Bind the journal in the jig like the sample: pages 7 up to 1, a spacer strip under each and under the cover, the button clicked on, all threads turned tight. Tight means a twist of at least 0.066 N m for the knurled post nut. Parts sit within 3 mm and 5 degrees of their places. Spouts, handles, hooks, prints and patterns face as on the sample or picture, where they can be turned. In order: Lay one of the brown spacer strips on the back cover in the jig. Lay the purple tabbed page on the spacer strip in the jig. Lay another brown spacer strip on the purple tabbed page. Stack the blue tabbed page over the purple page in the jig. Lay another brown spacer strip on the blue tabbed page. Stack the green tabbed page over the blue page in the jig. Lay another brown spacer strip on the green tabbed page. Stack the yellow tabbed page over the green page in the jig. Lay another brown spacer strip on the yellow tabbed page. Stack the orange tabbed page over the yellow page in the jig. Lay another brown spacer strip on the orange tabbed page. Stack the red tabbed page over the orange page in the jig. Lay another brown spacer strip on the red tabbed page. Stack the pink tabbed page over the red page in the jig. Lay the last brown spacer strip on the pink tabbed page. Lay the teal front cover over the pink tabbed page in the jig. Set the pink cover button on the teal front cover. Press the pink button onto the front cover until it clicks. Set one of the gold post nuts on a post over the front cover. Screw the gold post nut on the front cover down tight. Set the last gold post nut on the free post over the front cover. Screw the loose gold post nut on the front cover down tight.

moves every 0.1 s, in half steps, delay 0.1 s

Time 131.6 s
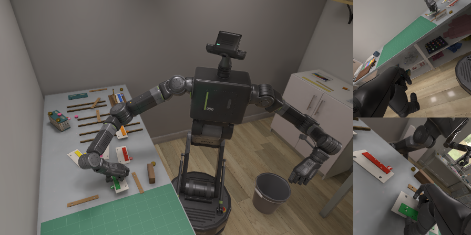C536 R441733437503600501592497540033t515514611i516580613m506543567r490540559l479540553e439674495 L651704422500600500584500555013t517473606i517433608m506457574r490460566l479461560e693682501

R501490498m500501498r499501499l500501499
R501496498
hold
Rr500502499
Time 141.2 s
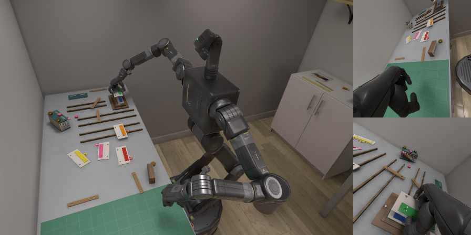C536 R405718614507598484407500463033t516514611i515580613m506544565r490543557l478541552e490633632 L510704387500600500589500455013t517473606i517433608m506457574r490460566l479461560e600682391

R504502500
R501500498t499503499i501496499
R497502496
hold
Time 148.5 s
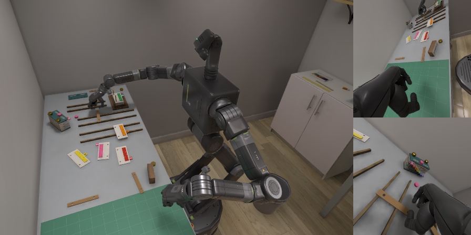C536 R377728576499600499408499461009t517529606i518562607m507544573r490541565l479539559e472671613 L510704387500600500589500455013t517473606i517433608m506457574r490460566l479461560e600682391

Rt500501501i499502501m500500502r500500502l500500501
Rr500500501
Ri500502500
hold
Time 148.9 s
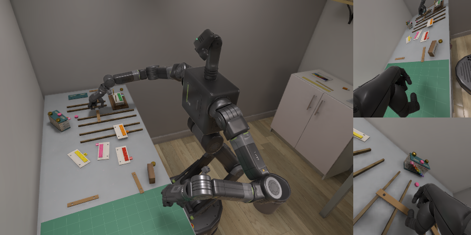C536 R377728576499600499408499461009t517530607i518564607m506544574r490540566l478539559e471671613 L510704387500600500589500455013t517473606i517433608m506457574r490460566l479461560e600682391

hold
hold
hold
R502498501
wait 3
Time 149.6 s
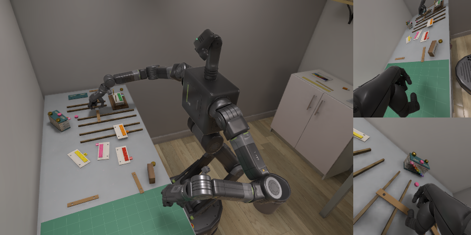C536 R377728577499600499408498461009t517530607i518564607m506544574r490540566l478539559e472671614 L510704387500600500589500455013t517473606i517433608m506457574r490460566l479461560e600682391

R503500493t500497499i499503500
R509500482500502500500
R515500465500504500500t500497500
R520502454500504500500
R522510453500504500500
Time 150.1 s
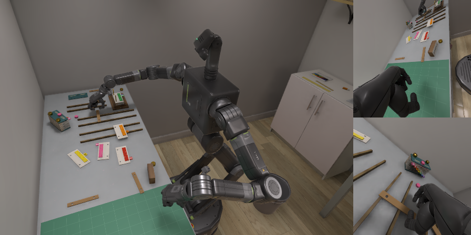C536 R379728572498600499407498463013t517527606i517567608m506544574r490540566l478539559e472672614 L510704387501600500589500455013t517473606i517433608m506457574r490460566l479461560e600682391

R519520460
R509530476500502500500
R503538488
R502538496
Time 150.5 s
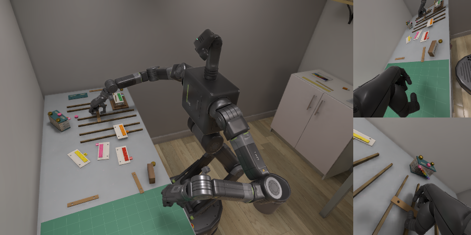C536 R382733565498600499407498464014t517527606i517567608m506544574r490540566l478539559e472675612 L510704387500600500589500455013t517473606i517433608m506457574r490460566l479461560e600682391

R500534500
R500524500
R500514500
R500506500
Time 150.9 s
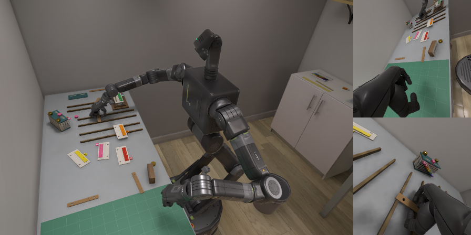C536 R382740565499600499407498464014t517527606i517567608m506544574r490540566l478539559e473677611 L510704387500600500589500455013t517473606i517433608m506457574r490460566l479461560e600682391

hold
hold
Rt500503500i500497500
Rt500505500i500495500
hold
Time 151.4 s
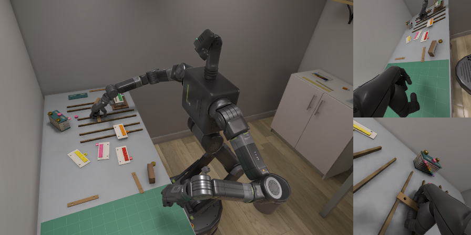C536 R382740565498600499407498464012t517528606i517566608m506544574r490540566l478539559e473678611 L510704387500600500589500455013t517473606i517433608m506457574r490460566l479461560e600682391

Ri500495500
Rt500499500i500499500
Rt500499499i500498499m500500499r500500499l500500499
R500498500m500500497r500500497l501500498
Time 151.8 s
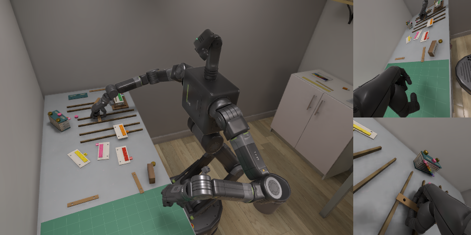C536 R382740565498600499407498464008t517530607i518563608m506544574r490540566l478539559e473678611 L510704387500600500589500455013t517473606i517433608m506457574r490460566l479461560e600682391

R500494500t500502499i500497499l501500497
R500488500m500500497r500500497
R500476500m500500497l500501498
R500466500m500500497r500501498
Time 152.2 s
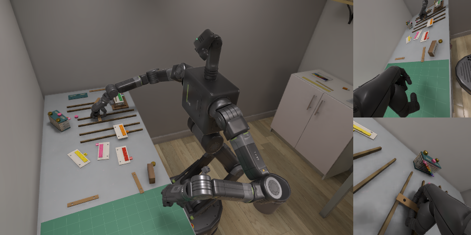C536 R382739565498600499407498464007t517531606i518562608m506544571r490540563l479539557e473677611 L510704387500600500589500455013t517473606i517433608m506457574r490460566l479461560e600682391

R500462500l500501499
R498464499
R498470499
R498480499
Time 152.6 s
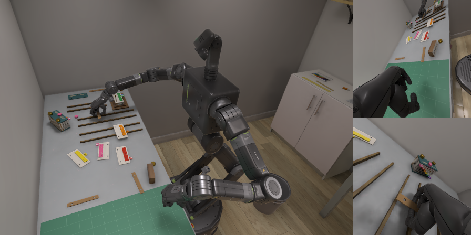C536 R382732565498600499407498464007t517531606i518562608m506544568r490541561l479540555e472674613 L510704387500600500589500455013t517473606i517433608m506457574r490460566l479461560e600682391

R500492500
hold
hold
R504486511
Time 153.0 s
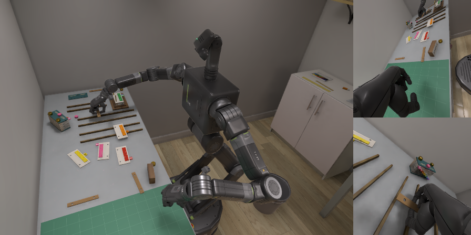C536 R382730565498600499407498464007t517531606i518562608m506544568r490541561l479540555e472673613 L510704387500600500589500455013t517473606i517433608m506457574r490460566l479461560e600682391

R510472525
R520446552
R530432576
R538430602
